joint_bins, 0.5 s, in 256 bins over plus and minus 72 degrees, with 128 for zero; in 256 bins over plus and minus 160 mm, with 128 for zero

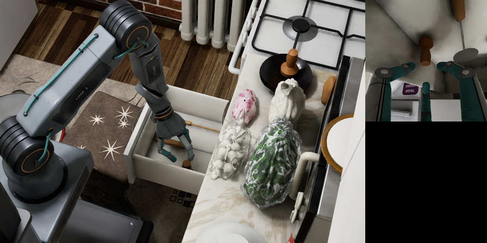R joints 31 56 120 -94 39 102, 339 -330 131, -28 -47 -84, 54 -80 27, 51, tips 0 -34 146, 29 17 146, -29 17 146. Torso joints 380. Camera -507 -623 1703, 51 18 -84, 32 -95 -1

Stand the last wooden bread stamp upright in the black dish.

132 139 123 114 127 141 93 128 128 128 128 128 128 128 128 128 128
